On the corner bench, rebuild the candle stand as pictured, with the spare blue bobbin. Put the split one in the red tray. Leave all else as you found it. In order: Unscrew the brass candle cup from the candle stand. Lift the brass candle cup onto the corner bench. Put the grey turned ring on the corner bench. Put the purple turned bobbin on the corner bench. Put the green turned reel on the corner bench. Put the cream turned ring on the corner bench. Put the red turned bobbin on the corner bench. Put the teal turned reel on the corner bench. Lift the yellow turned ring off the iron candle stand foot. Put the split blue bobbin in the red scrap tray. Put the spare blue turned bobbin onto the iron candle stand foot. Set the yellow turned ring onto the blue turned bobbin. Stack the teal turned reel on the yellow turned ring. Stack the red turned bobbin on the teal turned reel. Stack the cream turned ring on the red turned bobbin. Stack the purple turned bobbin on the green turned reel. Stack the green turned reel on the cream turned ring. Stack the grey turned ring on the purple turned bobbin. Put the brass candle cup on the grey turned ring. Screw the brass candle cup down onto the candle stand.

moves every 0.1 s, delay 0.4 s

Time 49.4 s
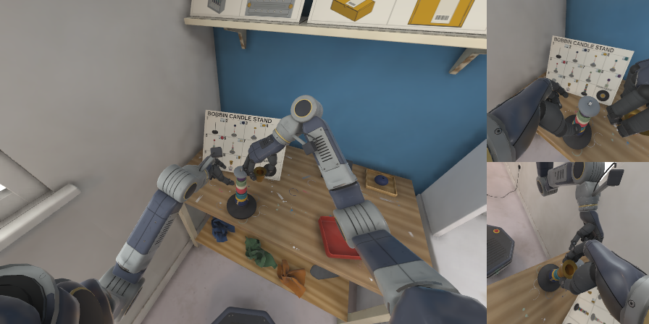C545 R514613346500600499400500491028t513525624i524569626m506570625r490543556l478542551e571605295 L486619354559577524538500407043t515493625i515413626m506457575r490460566l479461560e425631271

R503516497500517500500
R503516497501518500500
R503516497501518500500
R503517496500517500500
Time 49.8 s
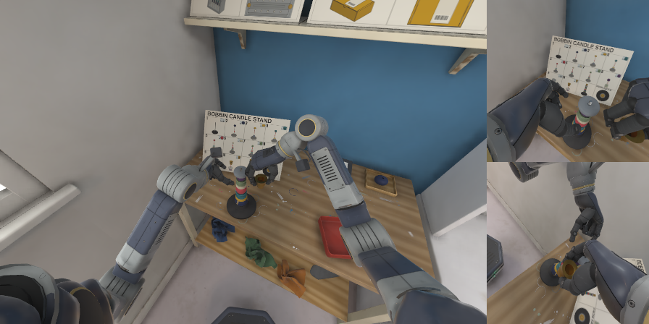C545 R516621345500600499402500518029t514525624i524569626m506569625r490543556l478542551e572614287 L486619354559577524537500407043t515493625i515413626m506457575r490460566l479461560e425631271

R503517496500517499500
R503516497500517499500
R503516497500517500500
R503517496500517500500
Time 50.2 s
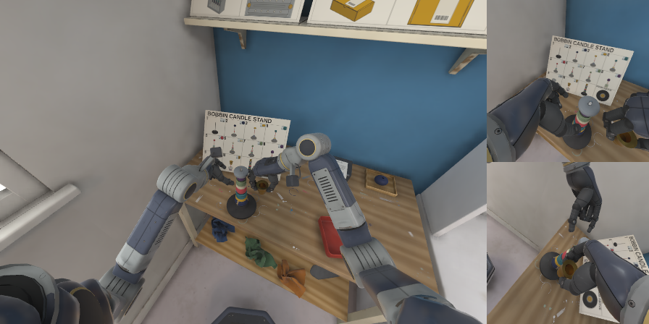C545 R517628344499600500410500543029t514525624i524569626m506569625r490543556l478542551e572622279 L486619354559577524537500407043t515493625i515413626m506457575r490460566l479461560e425631271

R503517496500517500500
R503516497501518500500
R503516497501518499500
R502516496500517499500
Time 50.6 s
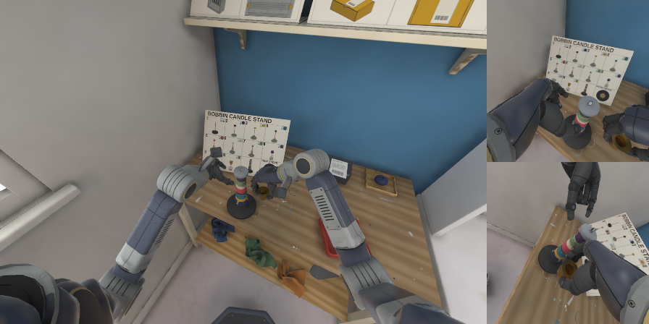C545 R518636343500600499424500566029t514525624i524569626m506569625r490543556l478542551e570628270 L486619354559577524537500407043t515493625i515413626m506457575r490460566l479461560e425631271

R502516497500517500500
R502516497500517500500
R502514497500517500500
R502512497500518500500
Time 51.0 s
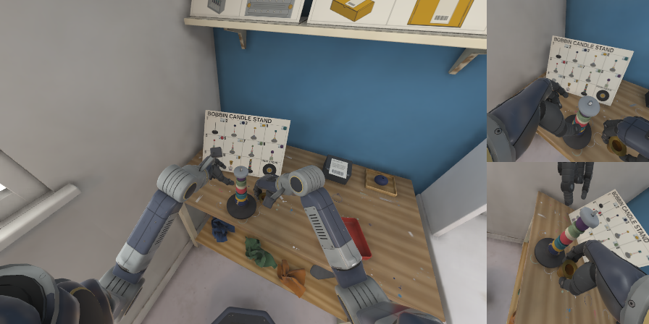C545 R519644342500600500445500583029t514525624i524569626m506569625r490543556l478542551e566633262 L486619354559577524537500407043t515493625i515413626m506457575r490460566l479461560e425631271

R502517498500515499500
R501529498
R502536498501502500500
R502535498
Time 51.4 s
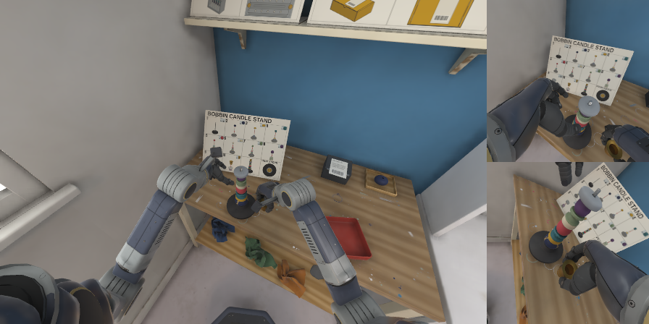C545 R520651341499600499469500595029t514525624i524569626m506569625r490543556l478542551e563635256 L486619354559577524537500407043t515493625i515413626m506457575r490460566l479461560e425631271

R501529498
R500520499
R500512499
hold
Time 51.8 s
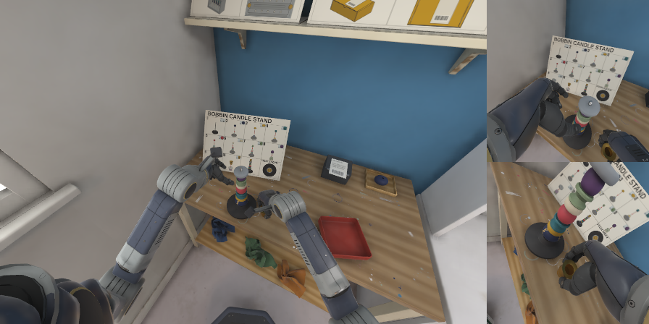C545 R521664340500600500479500598029t514525624i524569626m506569625r490543556l478542551e560637248 L486619354559577524537500407043t515493625i515413626m506457575r490460566l479461560e425631271

hold
hold
hold
hold
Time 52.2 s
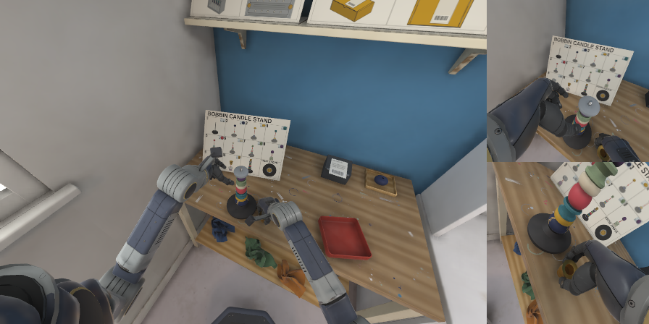C545 R521672340500600500479500598029t514525624i524569626m506569625r490543556l478542551e559638246 L486619354559577524537500407043t515493625i515413626m506457575r490460566l479461560e425631272

hold
R500499498 L500499498
hold
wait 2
Rt500505499i500497499m500497499 L507500502
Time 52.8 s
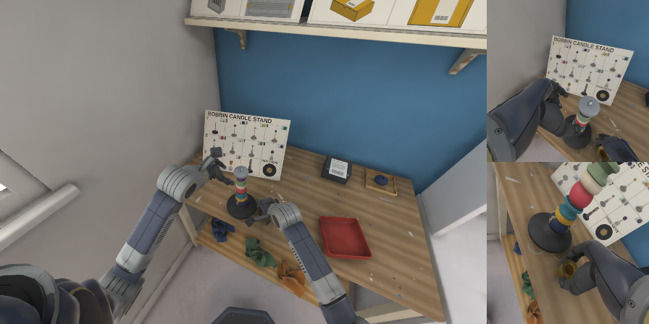C545 R521672340500600500479500598029t514525624i524569626m506569625r490543556l478542551e559638245 L486619354559577524537500407043t515493625i515413626m506457575r490460566l479461560e425631271

Rt500501500i500499500m500499500 L513501505
Rt500499500i500501500m500501500 L518502507
R500497500t500498500i500503500m500503500 L521503508501499499500t500498500i500503500
R500490499t500497500i500504500m500504500 L519502508t500497500e502494515
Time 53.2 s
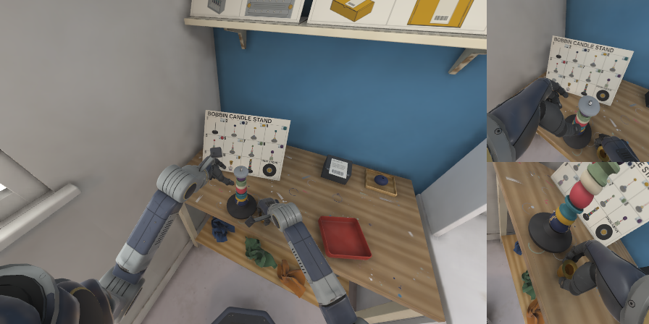C545 R521672340500600500479500598029t514525624i524569626m506569625r490543556l478542551e559638245 L487619354559577524537500407043t515493625i515413626m506457575r490460566l479461560e425631272

R500480499t500495500i500507500m500505500r500499502l500499501 L515501506i500504500e501494514
R499469500t501495500r500498504l500499503 L508500503500500500500t500497500i500505500
R498463501500501501500m500503500r500499503l500499503 Lt500497500i500505500
R498471501500506505500t501497500i500502499m500503500r500499506l501499506 Lt500497500i500505500
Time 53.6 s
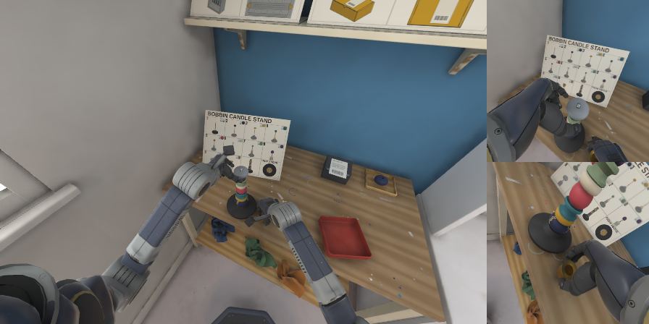C545 R521670340500600500479500598035t514522624i524572626m506572625r490543556l478542551e559638246 L495621358560576525538500408041t515492625i515416626m506457575r490460566l479461560e427629278

R499481501501511509500t500498500l501499504 Lt500497500i500505500
R499485501502512510500i500501500r500500503l500500503 Lt500497500i500505500
R498484501503512510500r500500502l500500502 Lt500499500i500502500
R497483502503513511500r500500502 Lt500495499i500505499m500500498r500499499l500500499
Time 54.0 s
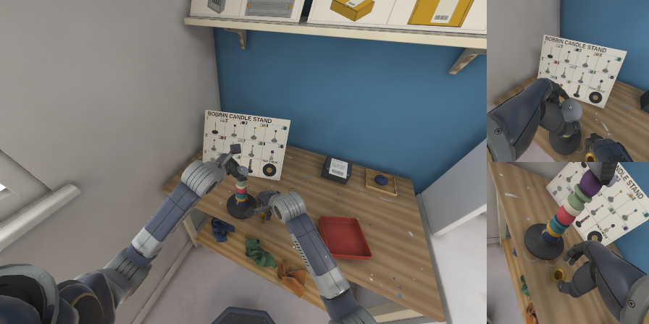C545 R520657341497600501483499599045t515517624i524577625m506577625r490541561l478540555e560637251 L497621359560576525538500408034t515488625i515421626m506457575r490460566l479461560e427628280

R498482502502513511500 L500498499t501490499i501510498m500500497r500500497l500500497
R498482502502512510500r500499501 L500490499t500489499i501511498m500500497
R497482502502512510500 L500480499t500488499i501512498m500500497r500500497l501500497
R497482502502513511500 L500472499m500500497r500500497
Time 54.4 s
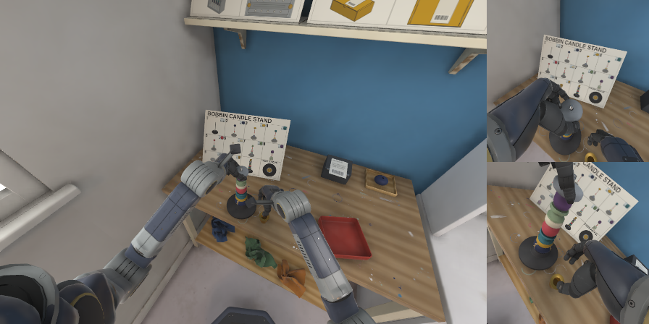C545 R519650342481598507503494600047t515516624i524578625m506578625r490541565l478539559e559637250 L497621359560576525538500408032t515487625i515423626m506457574r490460566l479461559e427628280

R497482502503513511500 L497469499t501488499m500500497r500500497l500500498
R497482502503512510500 L482477504m500500497r500500497l500500498
R497482501502512510500 L467490509e483496496
R496482501502512510500 L459505511m500500497r500499497l500499498e482504483
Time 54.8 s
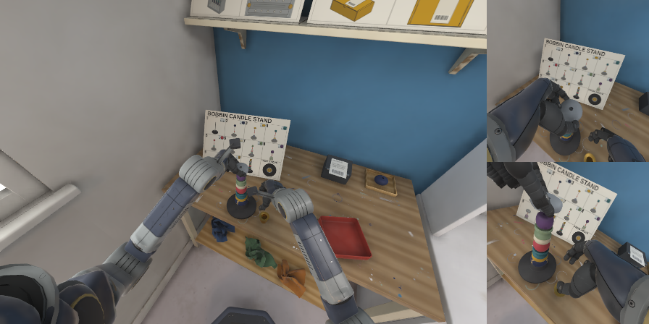C545 R517642344468593515523493597047t515516624i524578625m506578625r490540566l478539559e559637251 L497613359560576525538500408030t515486624i515425625m506457570r491460562l479461556e427625286

R496483502502513510500 L460518510e488511473
R496486501502513511500 L471533507m500500497r499499498l500499498e498518466
R497488502503512510500 L482545504e506521463
R494487504502510509500 L488550503e512520463
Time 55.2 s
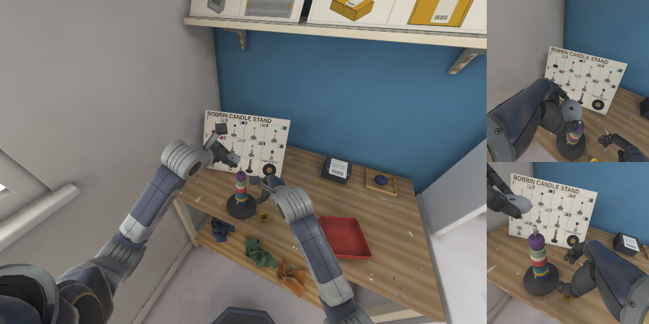C545 R515634345457587525542494591047t515516624i524578625m506578625r490540566l478539559e558637252 L485609363560576525538500408030t515486624i515425625m506457566r491460559l479460553e421623285

R489486507502508507500 L489550503m500499499r500498499l500499499e515516466
R486491510 L489551503e515513469
R485495511500501501500 L489552502e515511474
R490497506 L489550502e514508479
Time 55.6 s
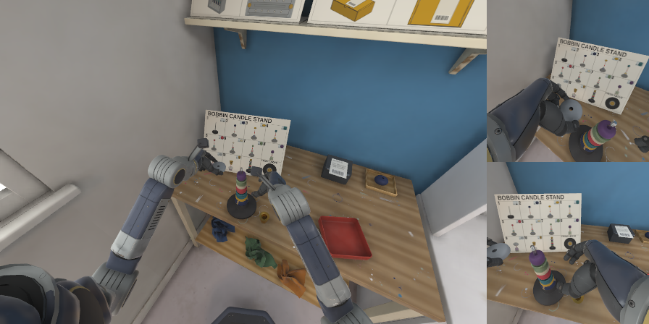C545 R513628347450579537558499581047t515516624i524578625m506578625r490540566l478539559e557636254 L475627366560576524538500407030t515486624i515425625m506457564r490459557l478459552e423631270

R497499501 L491549502e512506484
L494545501e509504488
L497541499e507502492
L499536499
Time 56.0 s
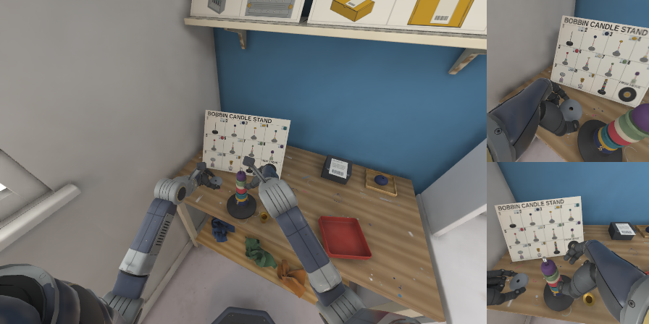C545 R507625352449577539561500579047t515516624i524578625m506578625r490540566l478539559e556634261 L470650367560576524538500407031t515486624i515425625m506456563r490457556l478458551e429636258

L499530499
L500522499
L500514499
L500507499
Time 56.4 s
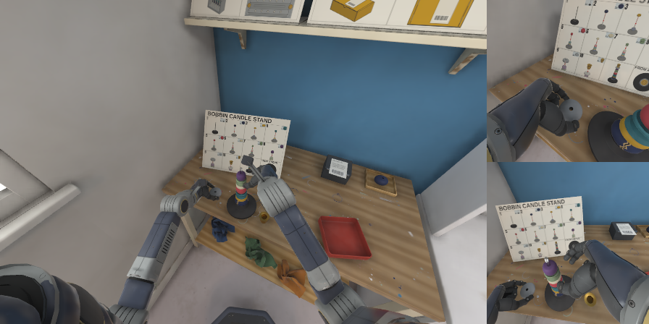C545 R507625352449577539561500579047t515516624i524578625m506578625r490540566l478539559e555634261 L468669368560576524538500407031t515486624i515425625m506456563r490457556l478458551e433637254

hold
hold
hold
R496500503
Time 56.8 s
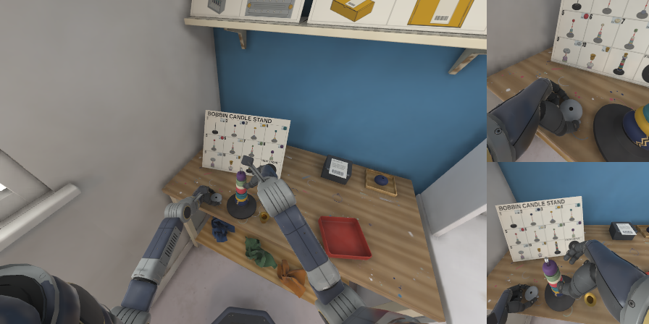C545 R507625352449577539561500579047t515516624i524578625m506578625r490540566l478539559e556634261 L468676368560576525538500407031t515486625i515425625m506456563r490457556l478458551e433637253

R491501507
R487502510
R486502511t500504500i500496500m500496500
R487502510i499498500m500499500
R490502508t500503500i500497500m500498500
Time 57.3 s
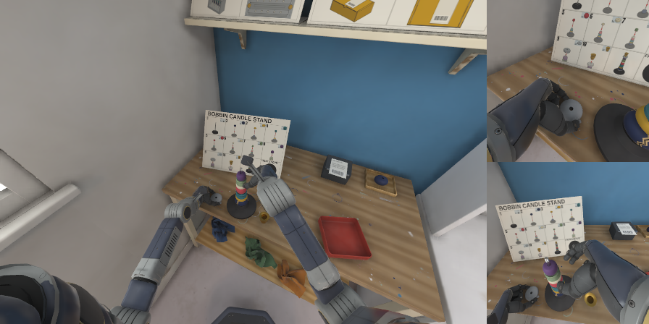C545 R506625353449577539561500579047t515516624i524578625m506578625r490540566l478539559e555634263 L468676368560576524538500407031t516486625i515425625m506456563r490457556l478458551e433637253

R494500504t500502500i500498500
Rt500506499i500496499m500496499r500501498l501500499
Rt500501500i500499500m500499500r500501500l501500500
Rt500502500i500497500m500497500r500500501 Lt500491499i501509499
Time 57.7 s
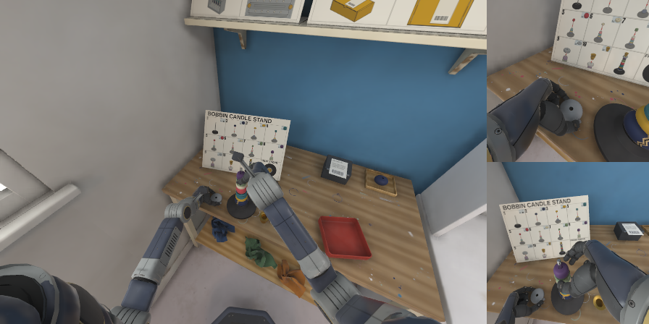C545 R500627358449577539561500579042t515519624i524576625m506576625r490540566l478539559e553632268 L468676368560576524538500407031t516486625i515425625m506456563r490457556l478458551e433637253

Rt500502501i500497501m500497501 Lt500497500i500503500
Rt500503500i500496500m500496500 Lt500501500i500499500
Rt500504500i500495500m500496500 Lt500502500i500498500
Rt499500500i500494500m500495500 Lt500503500i500497500
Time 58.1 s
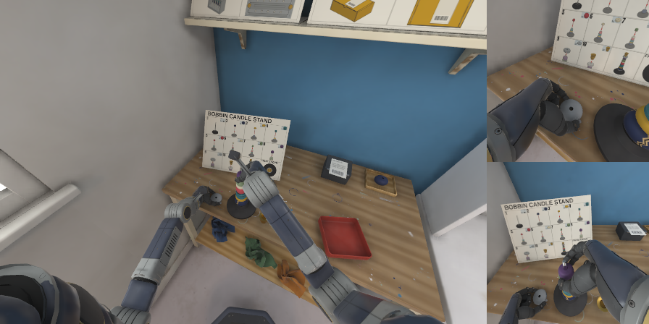C545 R499627359449577539561500579036t515522624i524573625m506574625r490541565l479540559e553631268 L468676368560576524538500407031t516486625i515425625m506456563r490457556l478458551e433637253

Rt500499500i500495500 Lt500504500i500496500
Rt500502500i500499500m501500500 Lt500506500i500491500m500501505r500500503l500502504
Rt501509498i499499499m500500499r500500499 Lt499506500i500490500m500500506r500501504l500501503
Rt501514498i499497499m500498499r500500497l500500497 Li500491500m500500506r500502507l501502506
